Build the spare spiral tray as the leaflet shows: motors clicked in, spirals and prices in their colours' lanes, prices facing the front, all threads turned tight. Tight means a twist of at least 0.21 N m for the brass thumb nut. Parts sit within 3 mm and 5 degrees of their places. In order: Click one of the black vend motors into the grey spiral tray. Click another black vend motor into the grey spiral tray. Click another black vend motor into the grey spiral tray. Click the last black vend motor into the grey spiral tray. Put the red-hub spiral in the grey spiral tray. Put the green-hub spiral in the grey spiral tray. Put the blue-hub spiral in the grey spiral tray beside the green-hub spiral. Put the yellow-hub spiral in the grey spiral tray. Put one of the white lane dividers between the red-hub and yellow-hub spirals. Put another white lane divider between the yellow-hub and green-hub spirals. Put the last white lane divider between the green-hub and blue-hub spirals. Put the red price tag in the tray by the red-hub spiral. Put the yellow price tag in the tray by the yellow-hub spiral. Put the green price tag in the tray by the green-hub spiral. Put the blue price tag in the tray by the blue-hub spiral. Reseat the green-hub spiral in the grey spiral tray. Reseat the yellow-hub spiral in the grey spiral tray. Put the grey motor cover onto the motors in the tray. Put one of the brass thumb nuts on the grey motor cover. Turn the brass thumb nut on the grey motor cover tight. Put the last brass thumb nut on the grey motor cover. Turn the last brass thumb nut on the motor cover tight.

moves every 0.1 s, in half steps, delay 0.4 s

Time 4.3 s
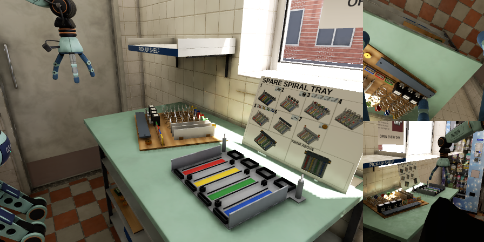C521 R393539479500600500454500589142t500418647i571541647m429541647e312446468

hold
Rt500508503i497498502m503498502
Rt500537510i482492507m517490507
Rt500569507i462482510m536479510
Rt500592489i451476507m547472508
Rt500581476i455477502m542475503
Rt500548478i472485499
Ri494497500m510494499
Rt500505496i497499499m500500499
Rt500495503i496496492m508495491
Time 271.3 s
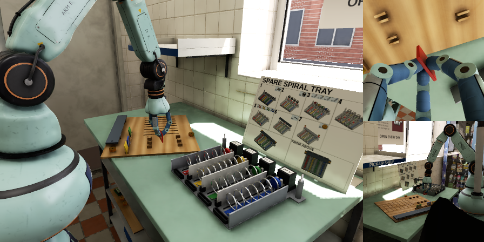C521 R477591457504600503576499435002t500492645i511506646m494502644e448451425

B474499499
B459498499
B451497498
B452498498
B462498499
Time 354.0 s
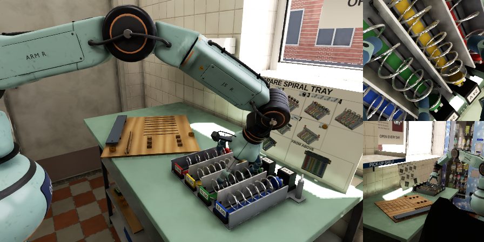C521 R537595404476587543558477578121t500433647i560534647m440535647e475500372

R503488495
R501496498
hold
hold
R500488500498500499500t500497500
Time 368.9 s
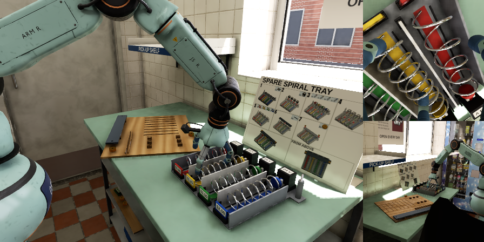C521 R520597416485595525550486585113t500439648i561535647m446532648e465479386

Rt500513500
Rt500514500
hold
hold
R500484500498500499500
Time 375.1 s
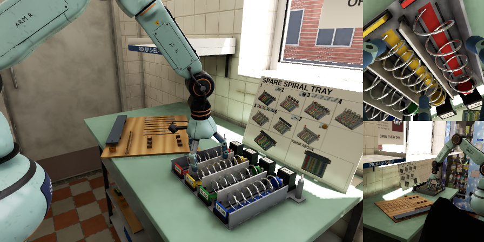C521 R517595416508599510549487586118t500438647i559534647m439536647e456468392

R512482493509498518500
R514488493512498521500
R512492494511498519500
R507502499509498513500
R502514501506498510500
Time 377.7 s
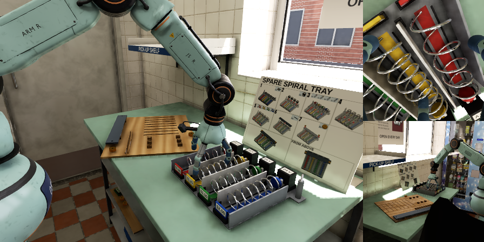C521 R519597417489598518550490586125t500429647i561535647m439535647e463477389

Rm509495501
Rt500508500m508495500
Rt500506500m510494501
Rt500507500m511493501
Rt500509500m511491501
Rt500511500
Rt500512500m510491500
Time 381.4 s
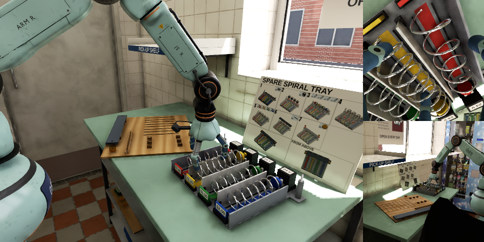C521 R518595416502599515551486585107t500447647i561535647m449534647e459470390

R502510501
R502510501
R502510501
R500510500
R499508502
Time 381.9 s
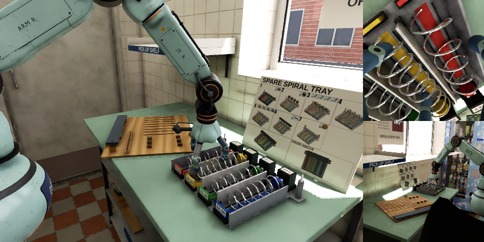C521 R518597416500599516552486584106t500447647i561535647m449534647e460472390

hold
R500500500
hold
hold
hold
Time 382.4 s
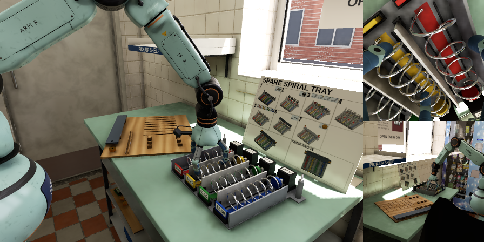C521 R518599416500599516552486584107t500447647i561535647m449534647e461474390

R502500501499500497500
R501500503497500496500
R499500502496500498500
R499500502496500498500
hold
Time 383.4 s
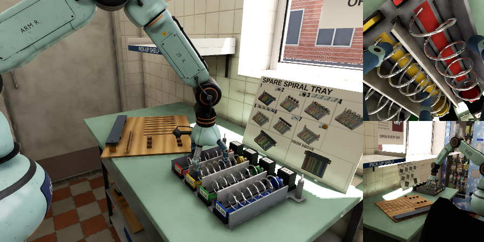C521 R518600417502599514552487584106t500447647i561535647m449534647e461474391

Rt500491500m494502499
Rt500493500m499498500
Rt500493500m502496500
Rt500493499m503497500
Rm502498500
hold
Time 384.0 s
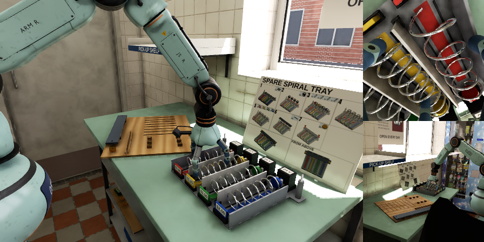C521 R518600417502599514552487584120t500437648i561535647m440538647e461474391

Rm500499500
hold
hold
R503490499
R508480497
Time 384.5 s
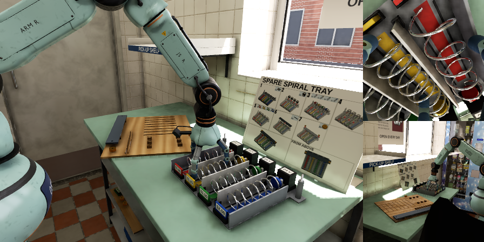C521 R518600417502599514552487584124t500428647i561535647m442535647e461474391

R508472497
R505472498
hold
R500496500
R500500500
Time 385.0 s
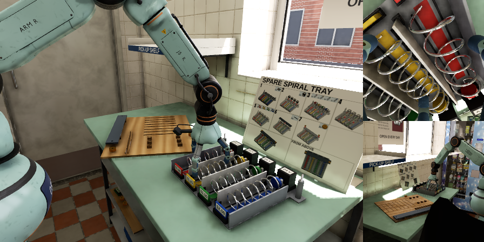C521 R519598417502599514552487584124t500428647i561535647m442534647e460473391

hold
R499498502t500507500i495497500m505497500
R495488506500502500500t500513500i489494500m510494500
R488478512501508503500m510493500
R473478525501516503500t500509500i489494500m509494500
R459484540498522504500t500505500i496497500m505497500
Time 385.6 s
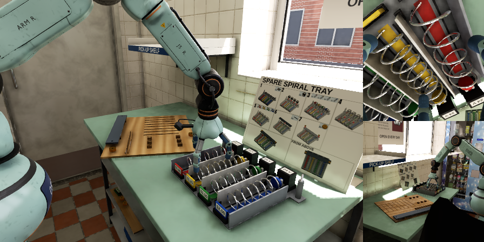C521 R520594416502599514552487584124t500428647i561535647m442534647e459471390

R447494550498526504500t500504500i496497500
R443500555497530505500t500506500i497498500m502499500
R434504564499536506500t500508500i483490498m517490498
R426506571499540506500t500501500i498499500m501500500
R420506575499542506500t500503500i493497500m506497500
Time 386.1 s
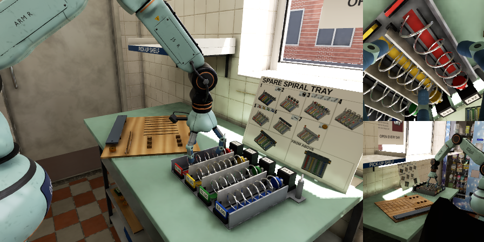C521 R514590422502599513561488578095t500442647i548528647m453527646e455466393

R419504577499544506500t500499500i507504501m492505501
R419504577497544505500m495503500
R419506577497544505500
R422506576500544504500
R422506576499544506500
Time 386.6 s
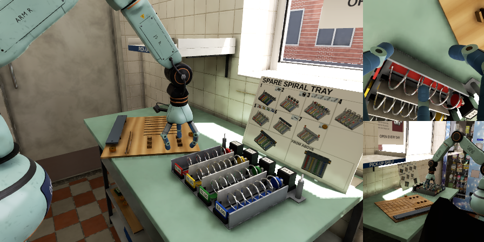C521 R498591437502599511582492557079t500448647i539522646m461522646e446462403

R419504577497544505500
R422504576498544504500
R419506577498544504500
R420506575500544504500
R419506577500544504500
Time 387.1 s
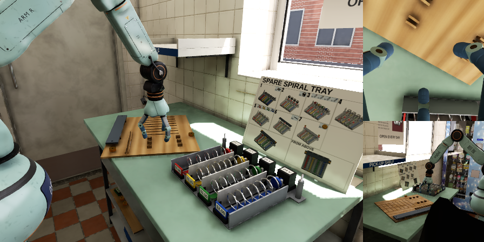C521 R473592459501600508599497515087t500448647i545526647m455526646e436461415

R422506576498544504500
R421506577498544504500
R421504577498544504500
R420504575498544504500
R421506573499542502500
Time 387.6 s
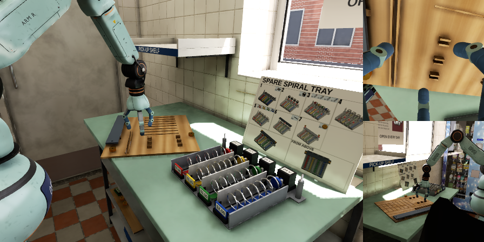C521 R454593477501600505598500479087t500448647i545526647m455526646e425464427

R429506566499538502500
R438506559499534502500
R449512551499530502500
R456518541499524502500
R472524526499516502500
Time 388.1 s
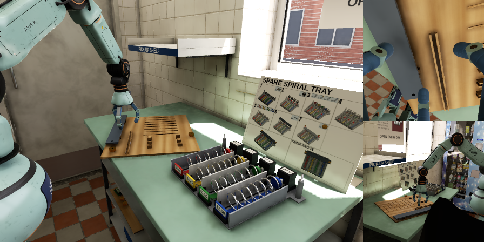C521 R430595500501600502579501438088t500448647i545526647m455526646e413470439

R487524514500508500500
R496516505
hold
hold
hold
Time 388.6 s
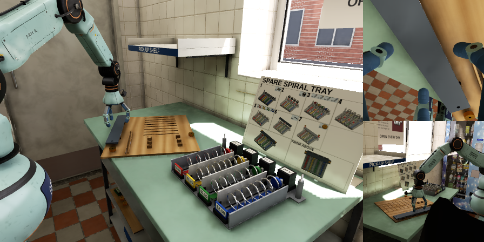C521 R417599512500600500561500421088t500448647i545526647m455526646e406479447

R500502500
R502506501
R502510501
R502512501499500502500
R502512501
R500512500
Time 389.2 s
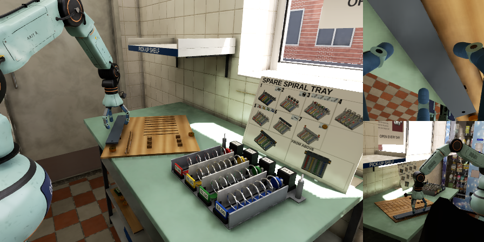C521 R416601512500600500560500420088t500448647i545526647m455526646e406481448

R500512500
R500512500
R500510500
R500506500
hold
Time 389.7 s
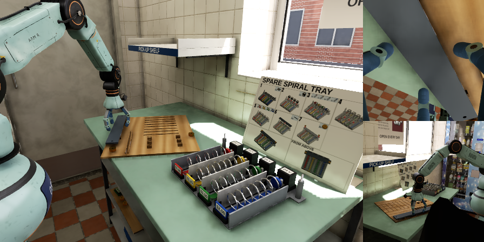C521 R416604513500600500560500420088t500448647i545526647m455526646e406483449

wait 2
Ri488493500
Ri489494500
Ri489494500
Ri490494500
Ri490495500
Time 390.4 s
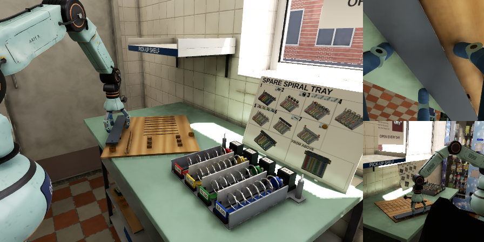C521 R416606513500600500560500420088t500448647i545526647m455526646e406484449

Ri490495500
Ri489494499
Ri490495499
Rm502502500
Rt500502499i492495498m503502500
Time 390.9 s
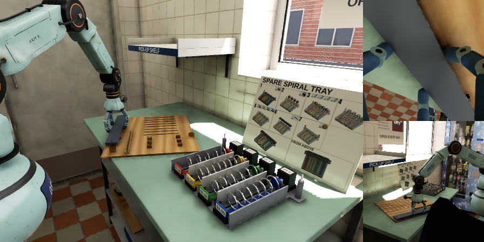C521 R416606513500600500560500420079t500448647i534519647m455526646e406484449

hold
hold
R501486498
R506470496
R520460485500498500500
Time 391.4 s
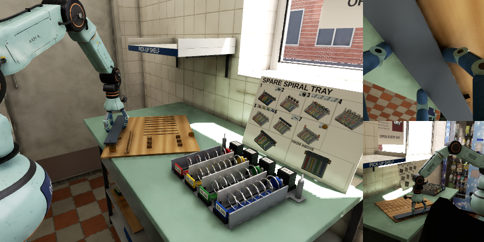C521 R416606513500600500560500420079t500447647i531519649m453525646e406484449

R538460472500496500500
R554466462500494500500
R565474453500494500500
R572476446500492500500
R580476439500490500500
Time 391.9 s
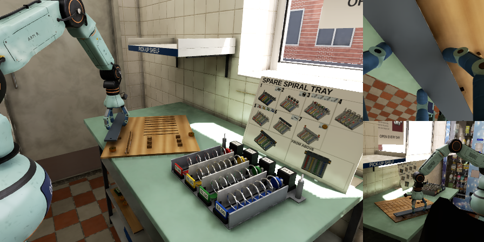C521 R418601511500600500561500421079t500447646i531519648m453525646e407480447

R584474436500490500500
R587474435498492499500
R587476435498492499500
R584476436498490499500
R576478443498492499500
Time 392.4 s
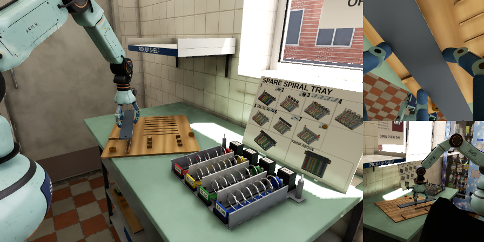C521 R436593498500600501566501425079t500447646i531519648m453525646e416471438

R565482451498492499500
R557490459500494500500
R549498462500494500500
R534512474
R518520486
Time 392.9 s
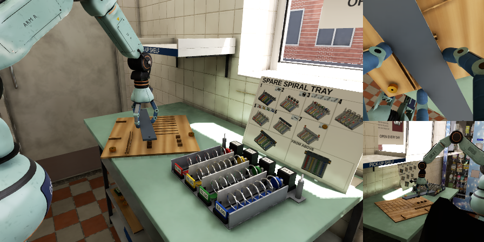C521 R457587483499600500572501431079t500447646i531519648m453525646e427465427

R507514495
R503504499499500497500
hold
hold
hold
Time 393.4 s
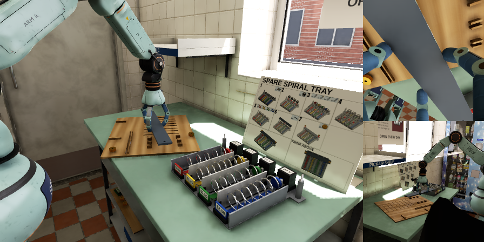C521 R470588473499600500575501434079t500447646i531519648m453525646e433465423

B503496500
B509489500
B516482500
R505500498 B521476500
B525471500
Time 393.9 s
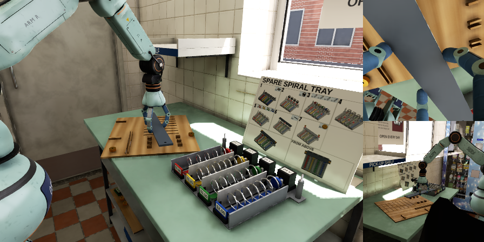C521 R471589473500600500575500434079t500447646i531519648m453525646e433466423

B527468500
B528467500
B527468500
B525471500
B521476500
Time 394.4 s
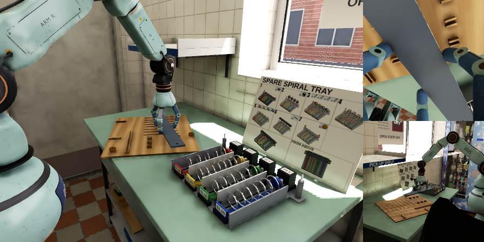C521 R483589469500600500575500434079t500447646i531519648m453525646e446465419

B516482500
B510489500
hold
hold
R497496501 B500500500
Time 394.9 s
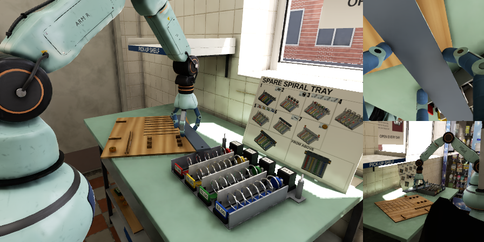C521 R503589464500600500575500434079t500447646i531519648m453525646e466466414

R504486495
R516476490500498500500
R528476478500496500500
R540480468500496500500
R553488459500494500500
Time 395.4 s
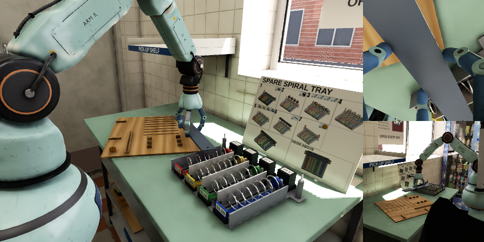C521 R507589463500600500575500434079t500447646i531519648m453525646e470466413

R565494453500494500500
R572498446500492500500
R579498440500490500500
R584498436498490499500
R585496434498490499500
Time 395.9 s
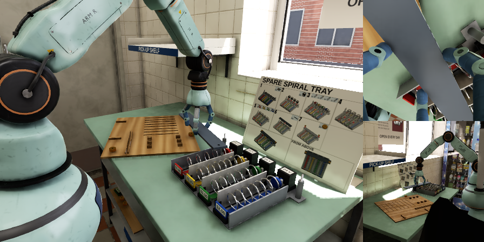C521 R516584456500600500578500437079t500447646i531519648m453525646e473463408

R583496438501490498500
R583498438501492498500
R573498444498492499500
R565500451498492499500
R555506460501494498500
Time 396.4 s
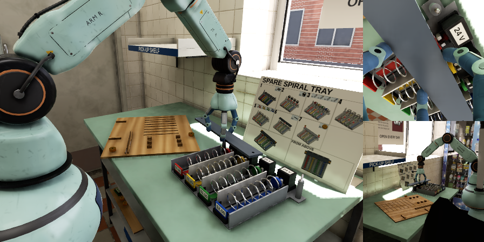C521 R536583442500600500582500443079t500447646i531519648m453525646e483467400

R546516464501496498500
R529520476500496500500
R514522489
R506514496
R500504500499500497500
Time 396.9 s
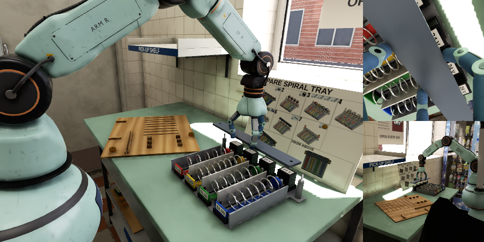C521 R557584426500600500587500450079t500447646i531519648m453525646e493473392

hold
hold
hold
R502502496500498500500
R501506494500496500500
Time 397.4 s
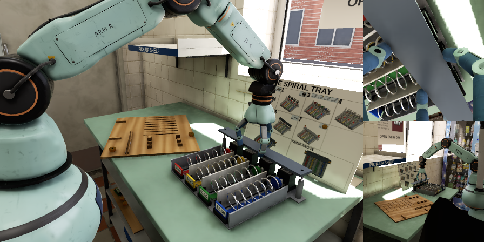C521 R562588423500600500587500452079t500447646i531519648m453525646e496477391

R500510496
R501510498
R500510500
R500510500
R500512500
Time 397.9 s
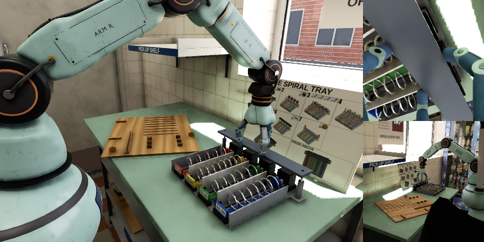C521 R562589422500600500588499453079t500447646i531519648m453525646e496477391

R500512500
R500510500
R500510500
R500510500
R500508500
